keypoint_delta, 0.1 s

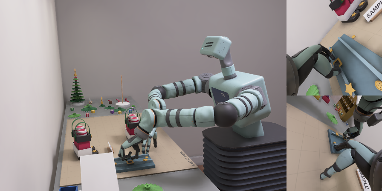R 18 509 1251, -2 100 -2, -46 -3 -89, 81, tips 13 -11 103, 17 89 104, 4 90 106. L -73 502 1114, 1 100 0, 97 -1 23, 7, tips 15 -26 91, 15 -53 91, 5 -36 61. Base. Camera 539, -1 20 98, 100 3 0

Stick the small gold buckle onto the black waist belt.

R499501499501499502501501502t500501500i500501500m500500499 L501500500503500501495500499t500500500i499500500m500500501 B500500500
